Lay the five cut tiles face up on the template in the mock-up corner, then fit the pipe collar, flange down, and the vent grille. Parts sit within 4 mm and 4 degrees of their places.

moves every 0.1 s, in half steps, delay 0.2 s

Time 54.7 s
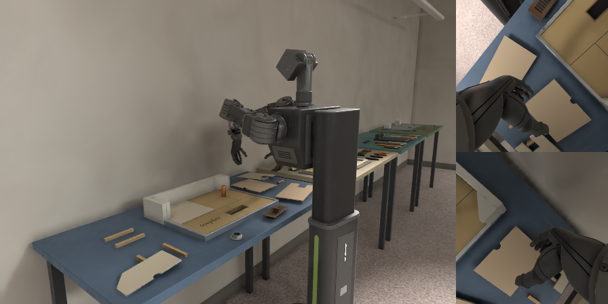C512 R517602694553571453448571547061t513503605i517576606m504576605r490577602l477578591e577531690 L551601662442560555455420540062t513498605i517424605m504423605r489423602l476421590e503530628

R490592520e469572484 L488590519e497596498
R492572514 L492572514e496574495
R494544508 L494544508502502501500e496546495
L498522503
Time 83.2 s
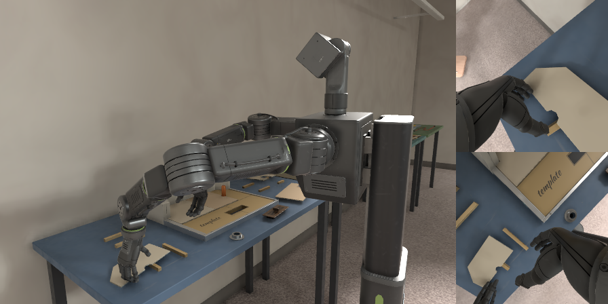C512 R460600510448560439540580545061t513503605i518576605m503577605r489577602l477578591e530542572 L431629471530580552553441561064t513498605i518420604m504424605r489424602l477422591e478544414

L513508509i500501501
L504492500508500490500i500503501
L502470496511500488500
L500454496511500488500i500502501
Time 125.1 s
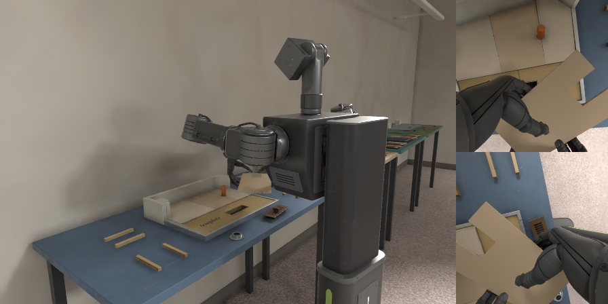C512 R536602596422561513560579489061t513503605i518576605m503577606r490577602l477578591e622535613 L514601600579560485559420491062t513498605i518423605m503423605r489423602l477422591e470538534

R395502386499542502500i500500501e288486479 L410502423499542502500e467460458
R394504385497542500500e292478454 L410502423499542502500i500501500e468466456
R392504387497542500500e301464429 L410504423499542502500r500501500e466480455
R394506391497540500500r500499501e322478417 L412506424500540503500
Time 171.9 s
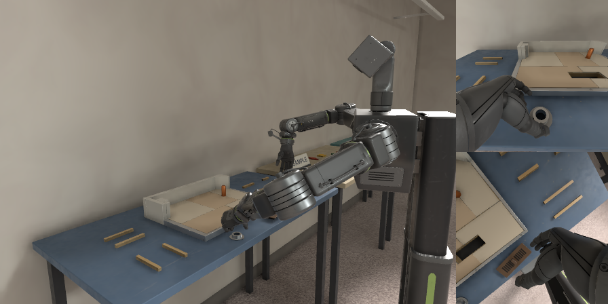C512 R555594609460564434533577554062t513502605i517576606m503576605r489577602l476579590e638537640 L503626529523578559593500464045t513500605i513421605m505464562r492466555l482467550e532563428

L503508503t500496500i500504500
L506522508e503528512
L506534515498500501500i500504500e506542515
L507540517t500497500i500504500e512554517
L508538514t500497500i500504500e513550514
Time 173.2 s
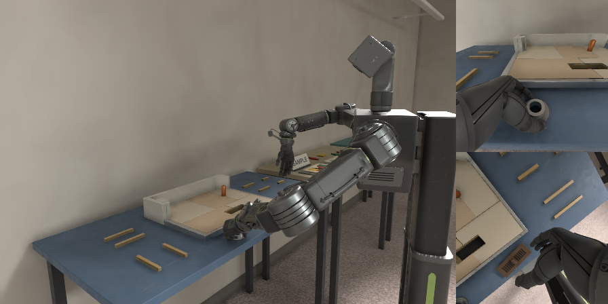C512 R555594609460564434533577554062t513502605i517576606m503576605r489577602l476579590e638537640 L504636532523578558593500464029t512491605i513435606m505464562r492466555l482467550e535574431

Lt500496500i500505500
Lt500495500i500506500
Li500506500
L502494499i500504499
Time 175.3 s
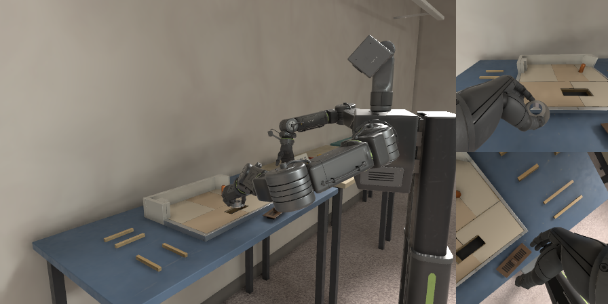C512 R555594609460564434533577554062t513502605i517576606m503576605r489577602l476579590e638537640 L504604533523578558593500464020t512485604i512442605m505463553r492466548l482466544e532558425

B510489466
B515483450
B519479439
B521477433
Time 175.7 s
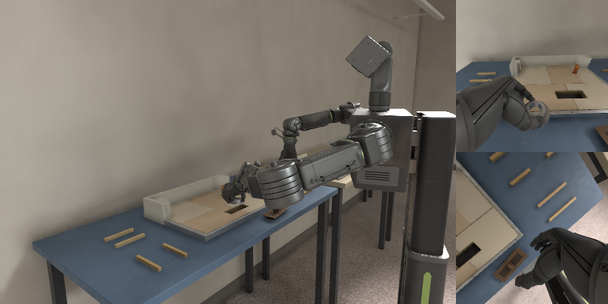C512 R560594617456564437537577553062t513502605i517576606m503576605r489577602l476579590e643537642 L505604543526578557591500458020t512485604i512442605m505462552r491465547l482465543e527558433

B520477432
B518478437
B515482447
B511487461
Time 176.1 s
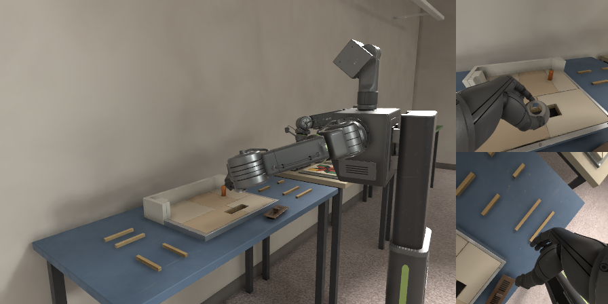C512 R579595642445564446546577544062t513502605i517576606m503576605r489577602l476579590e664537649 L510604581537578550581500441020t512485604i512442605m505462552r491465547l482465543e511558465

B506494479
Lt500486497r500499500
hold
hold
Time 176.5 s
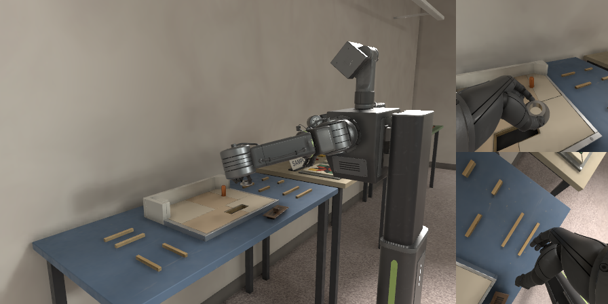C512 R591595652439563452550577539062t513502605i517576606m503576605r489577602l476579590e679537651 L516604598541578546575500434020t512485604i512442605m505462552r491465547l482465543e505558487

hold
hold
hold
hold
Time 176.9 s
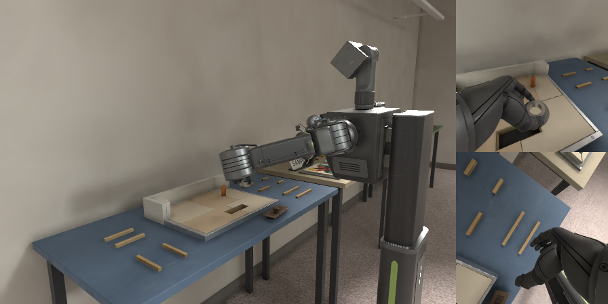C512 R590594651440564452550577540062t513502605i517576606m503576605r489577602l476579590e678537651 L515604597541578547575500434020t511485604i512442606m505462552r491464547l482465543e505558487

hold
hold
hold
hold
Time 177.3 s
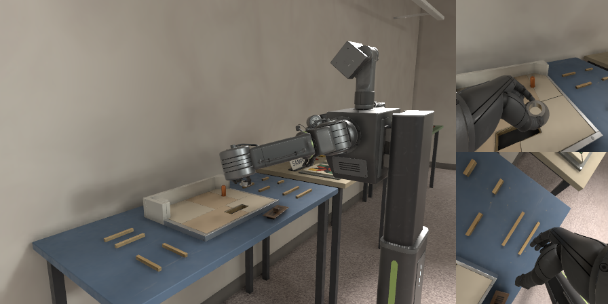C512 R590594651440564452550577540062t513502605i517576606m503576605r489577602l476579590e679537651 L515604597541578547575500434020t511485604i512442606m505462552r491464547l482465543e505558487

L490498518500494500500
L475498540500490500500
L458498569500482500500
L445500590500476500500
L437500606500472500500
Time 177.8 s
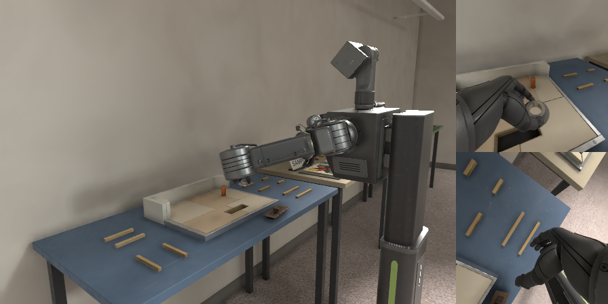C512 R590594651440564452550577540062t513502605i517576606m503576605r489577602l476579590e678537651 L514604599540578548577500436020t511485604i512442606m505462552r491464547l482465543e504559489

L433498613500470500500
L431498614501470501500t502487498
L431498614501470501500
L436510604501470501500
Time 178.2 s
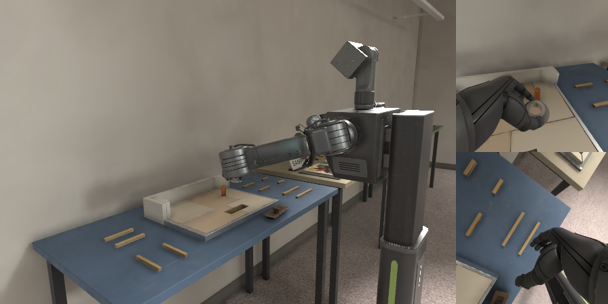C512 R590595651440564452550577540062t513502605i517576606m503576605r489577602l476579590e678537651 L504605615534578552584499446020t511484604i512442606m505462552r491464547l482465543e504561504

L445522590501474501500
L461534561501482501500
L481540532
L493530510
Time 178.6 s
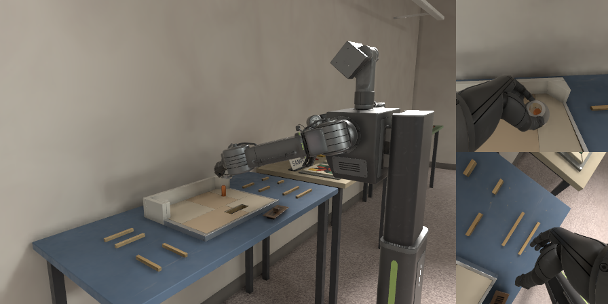C512 R590595652440564452550577540062t513502605i517576606m503576605r489577602l476579590e679537651 L494606633526578557592499460020t512485604i512442606m505462552r491464547l482465543e507563523

hold
hold
L500500497
L500500497
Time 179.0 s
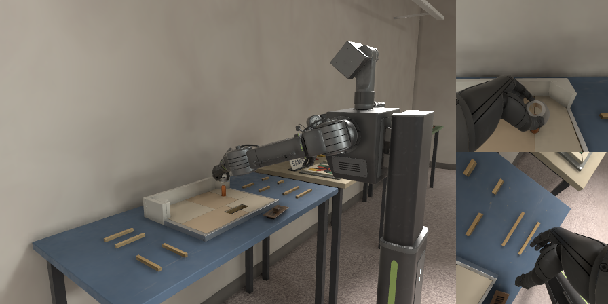C512 R590594651440564452550577540062t513502605i517576606m503576605r489577602l476579590e679537651 L491611637524578558593499463020t512485604i512442606m505462552r491464547l482465543e510566528

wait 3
L500498494
hold
L499498496
hold
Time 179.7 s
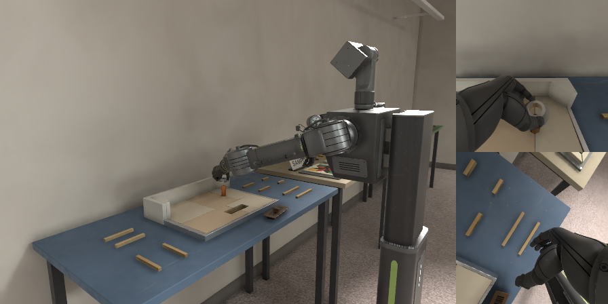C512 R590594651440564452550577540062t513502605i517576606m503576605r489577602l476579590e679537651 L491611637523578558593499464020t512485604i512442606m505462552r491464547l482465543e510566528

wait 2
L503506497501498501500
L503514497500498503500
L503522497
L500524497
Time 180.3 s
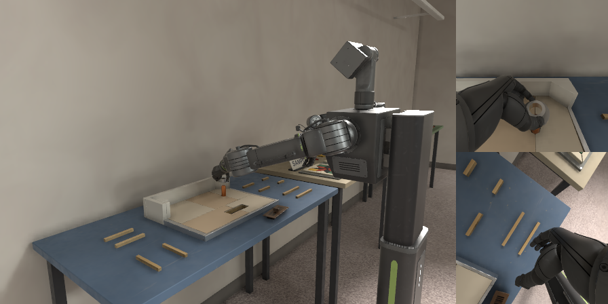C512 R590594651440564452550577540062t513502605i517576606m503576605r489577602l476579590e679537651 L491612637523578558593500464020t512485604i512442606m505462552r491464547l482465543e510566528

L500526497501500501500
L500526497
L500536497
L502546496
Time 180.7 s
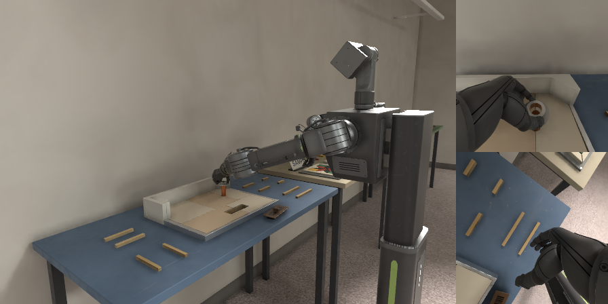C512 R590595652440564452550577540062t513502605i517576606m503576605r489577602l476579590e679537651 L491616637522578558593501464020t512485604i512442606m505462552r491464547l482465543e511569528

L502556496
L500558497
L500550497
L501536499
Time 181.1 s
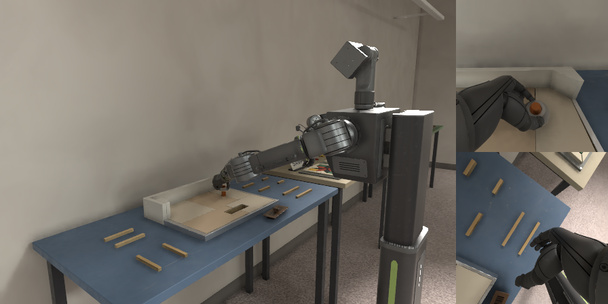C512 R590594651440564452550577540062t513502605i517576606m503576605r489577602l476579590e679537651 L491624637522578559593501464020t512485604i512442606m505462552r491464547l482465543e513572529

L503522497
hold
hold
hold
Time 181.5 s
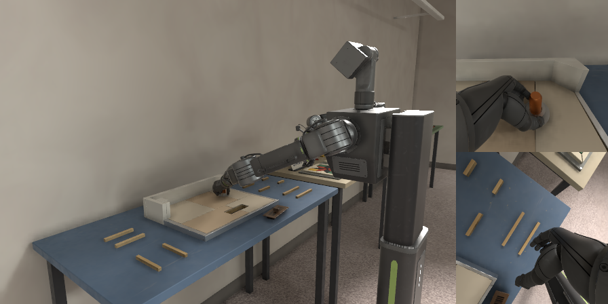C512 R590595652440564452550577540062t513502605i517576606m503576605r489577602l476579590e679537651 L491630637522578559593501464020t512485604i512442606m505462552r491464547l482465543e515576531

L500498497499500501500t502489498i502511497
Lt500496500i500504500
Lt500501500i500499500
Li500499500
L499494493501500499500t499502500i500498500
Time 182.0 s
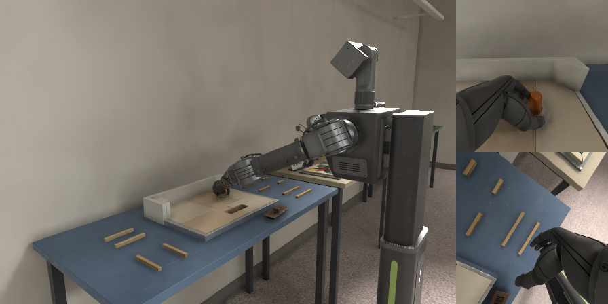C512 R590594651440564452550577540062t513502605i517576606m503576605r489577602l476579590e679537651 L491630637521578558593501464021t512485604i512442606m505462552r491464547l482465543e515576531

L496488487t500502500i500498500
L491472473t500506500i500493500m500500502r500501501l500501501
L487454460t500510500i500488500m500501505l500500502e470470459
L484438451t500511500i500486499r500502505l500501503
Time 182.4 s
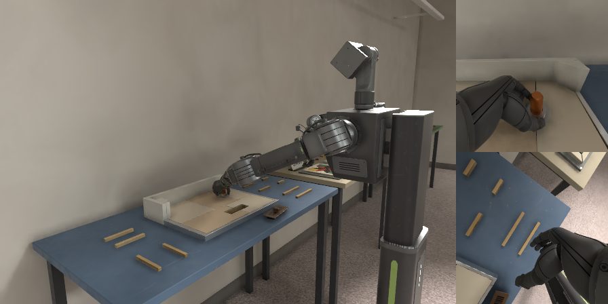C512 R590595652440564452550577540062t513502605i517576606m503576605r489577602l476579590e679537651 L490629636522578558593501464025t512488604i512439606m505462552r491464547l482465543e515575530

L483428447t500506500i500491499m500500505r500501504l501502505
L482414443t501501500m500500505
L481404441t501499500r500500502l500500502
L483408447m500501503l500500501
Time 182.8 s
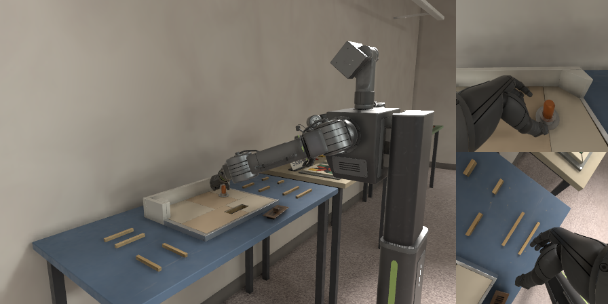C512 R590594651440564452550577540062t513502605i517576606m503576605r489577602l476579590e679537651 L488620629521578559593501465042t512498605i512425605m505463558r491466551l482466547e510570523

L487426457r500500502l500500501
L494452473
Lr500500502
Lr500500502l501500501
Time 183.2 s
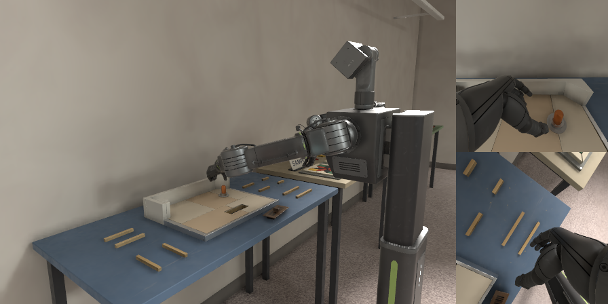C512 R590594651440564452550577540062t513502605i517576606m503576605r489577602l476579590e679537651 L485606621521578559593501464040t513497605i512425605m505464562r491466553l482467549e505563513

L500496497
hold
hold
L524498508500498500500t500499500i501503500
L549498520t500494500i501508500m500500499r500500499l500500499
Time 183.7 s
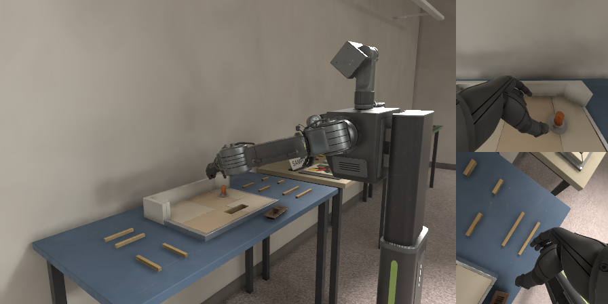C512 R590595651440564452550577540062t513502605i517576606m503576605r489577602l476579590e679537651 L485604621522578559593501464040t513497605i512425605m505464562r491466555l482467550e504561511

L584500539500494500500t500499500i501503500m500500501r500501500l500501500
L609498551500494500500t500499500i500499500r500500501
L628498560501492499500m500500501r500500501l500500501
L638498565501492499500
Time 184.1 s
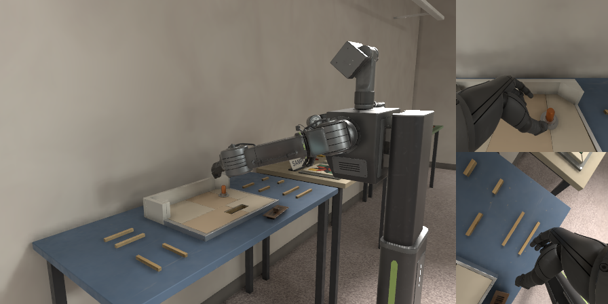C512 R590594651440564452550577540062t513502605i517576606m503576605r489577602l476579590e679537651 L493604624521578559594501466035t513494605i513430605m505464562r492467555l482467550e505562514

L642498567501490499500
L642498567501490499500e546516602
L635498562500492500500e545492603
L623496555500492500500e542466600
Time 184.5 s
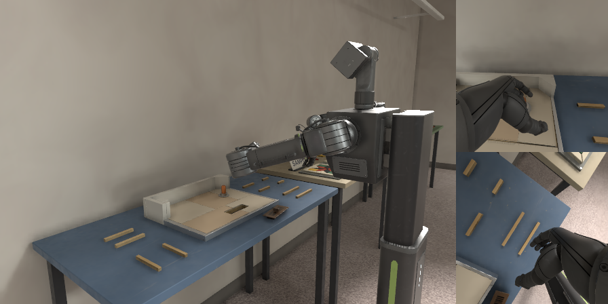C512 R590594651440564452550577540062t513502605i517576606m503576605r489577602l476579590e679537651 L514604635518578560596500471037t513495605i513427605m505464563r492466556l482467550e510567526

L598498543e534454583
L570498530500496500500e529456566
L541498517e519470540
hold
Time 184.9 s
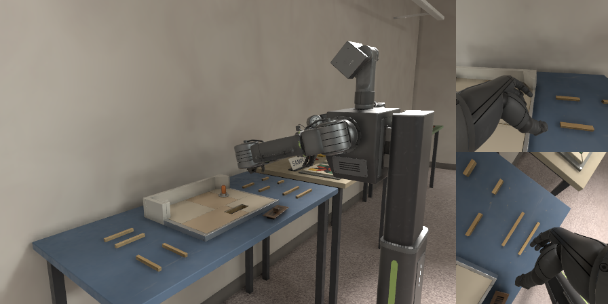C512 R590595652440564452550577540062t513502605i517576606m503576605r489577602l476579590e678537651 L533604644516578561597500475037t513495605i513427605m505464563r492466556l482467550e516564542

hold
hold
hold
hold
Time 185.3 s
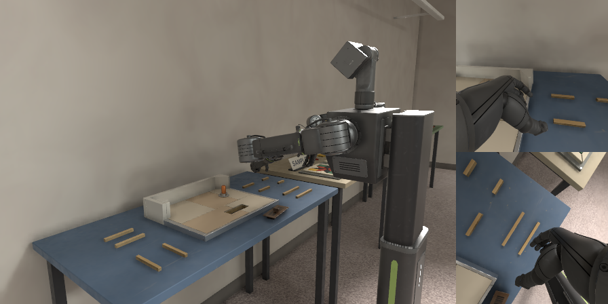C512 R590594651440564452550577540062t513502605i517576606m503576605r489577602l476579590e678537651 L536604646515578561597500475037t513495605i513427605m505464563r492466556l482467550e519560547

B497505497
B493513492
B487522486
B482531480
B478540475
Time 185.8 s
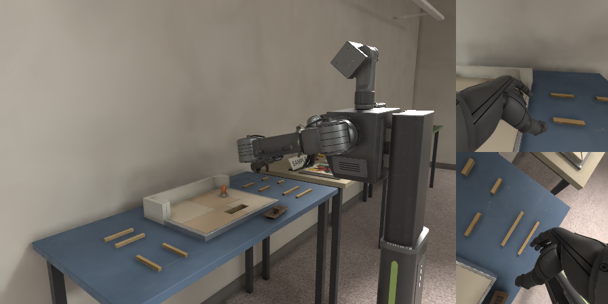C512 R591595650439564452550577539062t513502605i517576606m503576605r489577602l476579590e679537648 L537605645516578560597500474037t513495605i513427605m505464563r492466556l482467550e518560545

B475547471
B471553468
B469557465
B468560462
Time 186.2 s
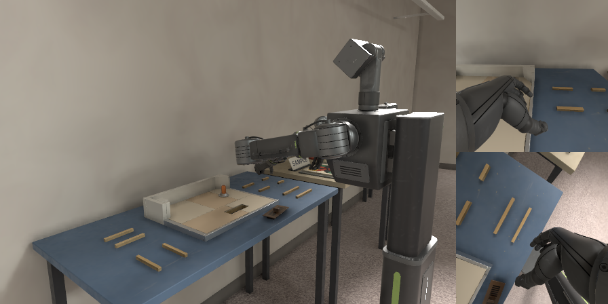C512 R595594634436564457553577536062t513502605i517576606m503576605r489577602l476579590e683537627 L541604633520578559595500468037t513495605i513427605m505464563r492466556l482467550e515560535

L501498496 B467561461
B467562462
B468560463
B470557465
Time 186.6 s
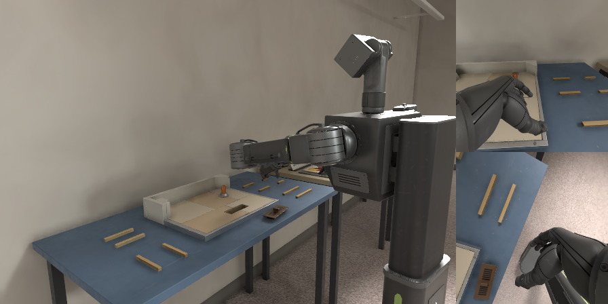C512 R600594610432564464556577530062t513502605i517576606m503576605r489577602l476579590e686537593 L546604614526578557591500457037t513495605i513427605m505464563r492466556l482467550e510560520

B472552467
B475546471
B479538476
B483530481
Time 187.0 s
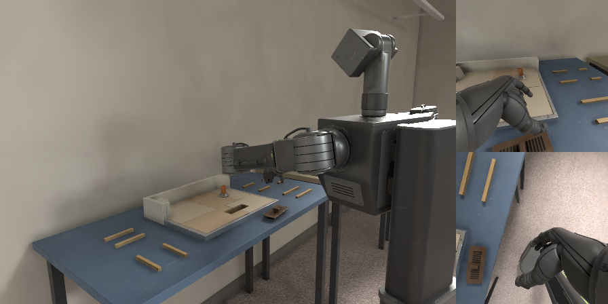C512 R601594585429564471559577524062t513502605i517576606m503576605r489577602l476579590e686537560 L548604595532578554586500448037t513495605i513427605m505464563r492466556l482467550e503560506

B488521486
B493512492
hold
hold
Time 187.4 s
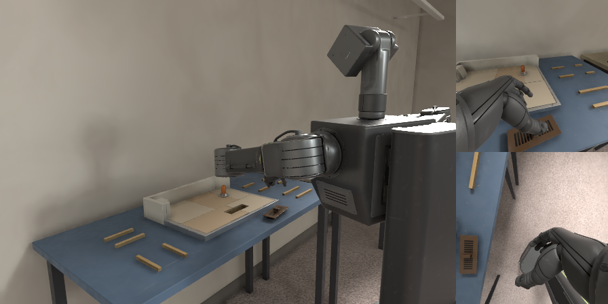C512 R601594572427564476561577520062t513502605i517576606m503576605r489577602l476579590e684537541 L549604585535578552582500443037t513495605i513427605m505464563r492466556l482467550e498560498

hold
hold
hold
hold
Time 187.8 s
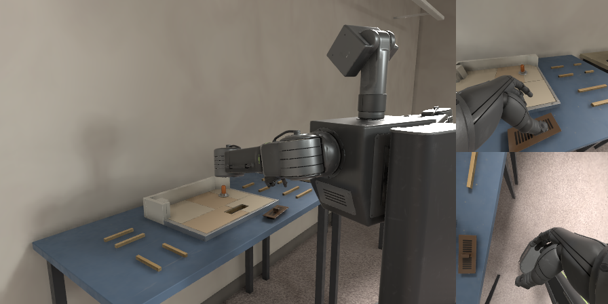C512 R601595572427564476561577520062t513502605i517576606m503576605r489577602l476579590e684537540 L549605585535578551582500443037t513495605i513427605m505464563r492466556l482467550e498560498

hold
hold
hold
hold
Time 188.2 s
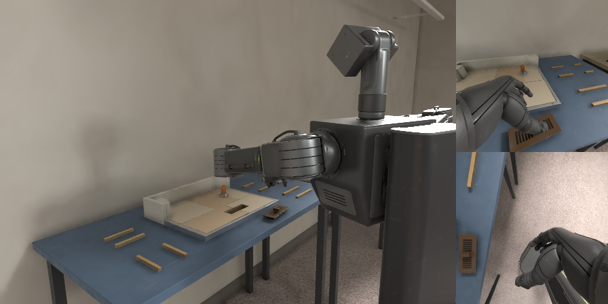C512 R601594571427564476561577520062t513502605i517576606m503576605r489577602l476579590e684537540 L549604584536578552582500443037t513495605i513427605m505464563r492466556l482467550e498560497

hold
L495522493
L491546491
L487574489500498500500
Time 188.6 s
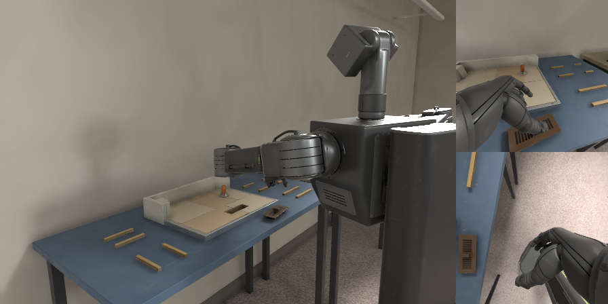C512 R601594571427564476561577520062t513502605i517576606m503576605r489577602l476579590e684537540 L549604584536578551582500443037t513495605i513427605m505464563r492466556l482467550e498560497

L484586488
L486582488501498498500
L487566489
L493540492
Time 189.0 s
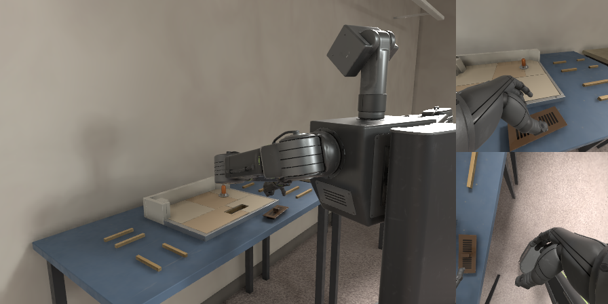C512 R601595571427564476561577520062t513502605i517576606m503576605r489577602l476579590e684537540 L547616583535578552583500444037t513495605i513427605m505464563r492466556l482467550e498565496

hold
hold
hold
hold
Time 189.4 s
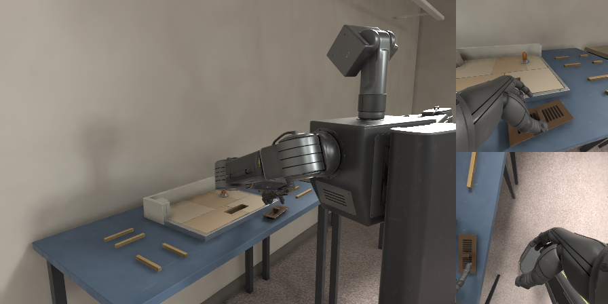C512 R601594571427564476561577520062t513502605i517576606m503576605r489577602l476579590e684537540 L546622582536578552583500444037t513495605i513427605m505464563r492466556l482467550e499570494

L503514504500498500500t500497500i500504500
L505530507t500495500i500506500
L507542513i500506500
L508544511t500496500i500505500e530512512
L505538507t500496500i500505500e526502515
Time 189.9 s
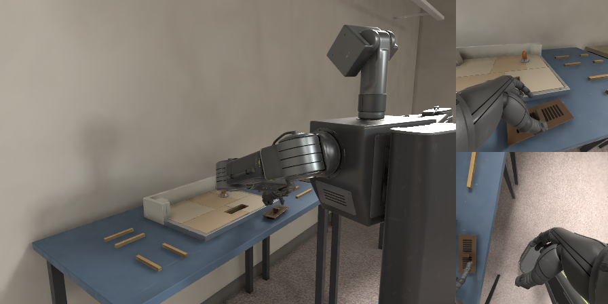C512 R601594571427564476561577520062t513502605i517576606m503576605r489577602l476579590e684537540 L547624583535578552583500444033t513492605i513430605m505464563r492466556l482467550e500571495

L503528504t500496500i500505500e520496514
L500516500t500496500i500505500
Lt500496500i500504500
Lt500496500i500504500
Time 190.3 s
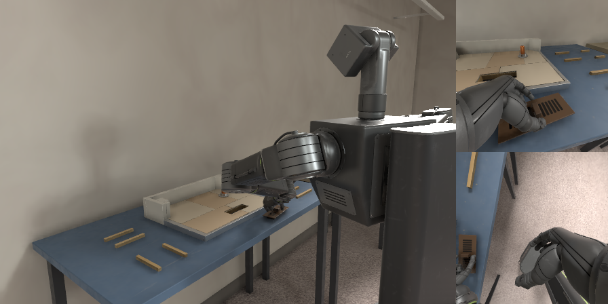C512 R601595571427564476561577520062t513502605i517576606m503576605r489577602l476579590e684537540 L548631585535578552583500444025t513488605i513436605m505464563r492466556l482467550e504572497

Lt500496500i500504500
Lt500495500i500504500
Lt500495500i500504500
Lt500495500i500504500
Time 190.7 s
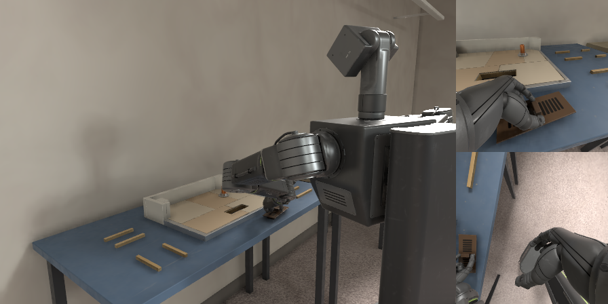C512 R601594571427564476561577520062t513502605i517576606m503576605r489577602l476579590e684537540 L548632585535578552583500445019t513484605i513440605m505464563r492466556l482467550e504572497

Lt500495500i500499500
Lt500497499i500503499m500500499r500500499l500500499
Lt500492498i501508498m500500498r500500498l500500498
L499490497t500489496i501514496m500500497r500500497l501500498
L499478497m500500497l501500498
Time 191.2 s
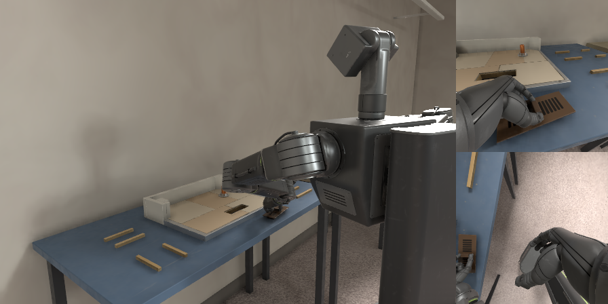C512 R601594571427564476561577520062t513502605i517576606m503576605r489577602l476579590e684537540 L548632585535578552583500445013t513478605i513443605m505464562r492466555l482467550e504572497

L499462497t501488497m500500497r500500498l501500498
L500450496i502512497m500500497r500500498
L500428496r500500498l500500498
L499410497m500500497r500500498l500500498
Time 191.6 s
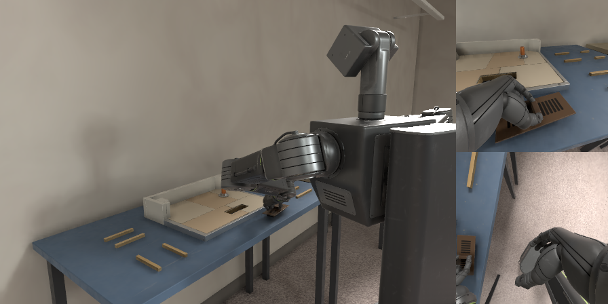C512 R601595571427564476561577520062t513502605i517576606m503576605r489577602l476579590e684537540 L548629585535578552583500445012t512478604i512444605m505464559r492466553l483467547e503571497

L499398497
L499398497m500500497r500500498l500499498
L499412497
L499430497
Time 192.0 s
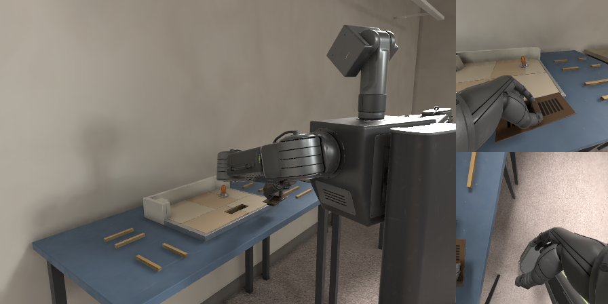C512 R601595571427564476561577520062t513502605i517576606m503576605r489577602l476579590e684537540 L548615585535578552583500445012t512478604i513444605m505464555r492467550l482467545e500564498

L501456498t502488497m500499499r500499498l500499499
hold
hold
hold
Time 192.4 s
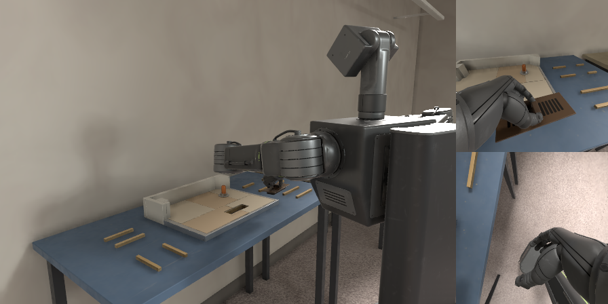C512 R601594571427564476561577520062t513502605i517576606m503576605r489577602l476579590e684537540 L548605585535578552583500445012t512478604i513444605m505463554r492466548l482466544e498557498

hold
L474500498
L447504503499502502500
L413510508501506503500
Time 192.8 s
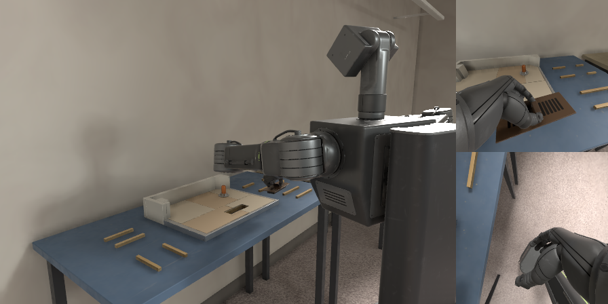C512 R601595571427564476561577520062t513502605i517576606m503576605r489577602l476579590e684537540 L548604585535578552583500445012t513478604i513444605m505463553r492466548l482465543e498557498

L389514512501508503500
L373516513502510501500
L366516514500510500500
L363520515500510500500
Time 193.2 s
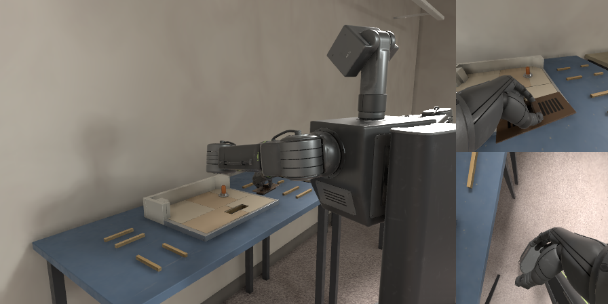C512 R601594571427564476561577520062t513502605i517576606m503576605r489577602l476579590e684537540 L535606587536578551582501442012t513478604i513444605m505463553r492466548l482465543e492556494

L368526515501510503500
L390548510
L419566506501506503500
L453572501r500499499l500500499
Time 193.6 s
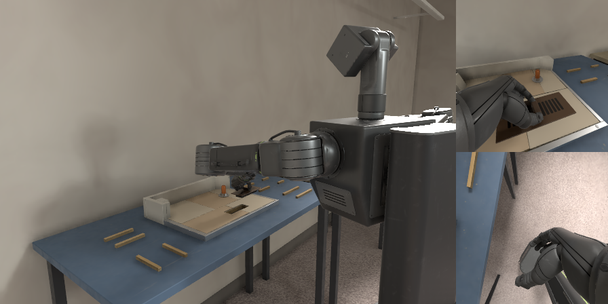C512 R601594571427564476561577520062t513502605i517576606m503576605r489577602l476579590e684537540 L514610590538578549578501437012t513478604i513444605m505463553r492466548l482465543e485556488

L479562498
L493540496
hold
hold
